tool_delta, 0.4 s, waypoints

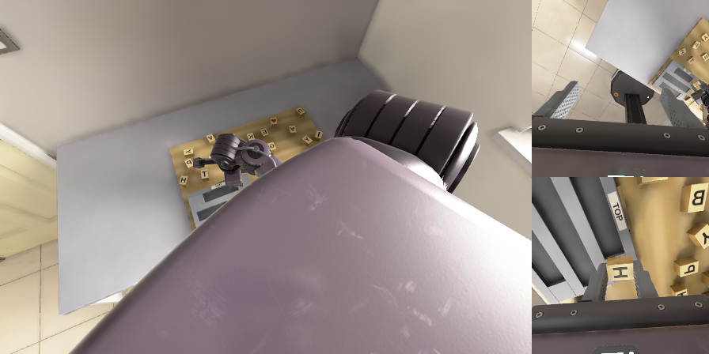R -98 681 332, -2 99 12, -16 -12 98, 33. L -500 217 103, 0 100 0, 64 0 77, 110. Base. Head -50 64. Camera 759, 0 90 44, 100 0 0

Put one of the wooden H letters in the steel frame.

R516492504499504475487 B500500500 E501500
